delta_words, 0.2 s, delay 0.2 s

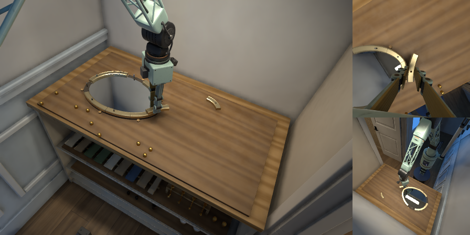R -16 716 726, 1 100 -2, 42 -2 -91, 25. Base. Camera 817, 8 73 68, 99 -10 0

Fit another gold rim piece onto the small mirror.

R left 42 down 1 away 94 tipaway 1 cw 16 close 10 B500500500
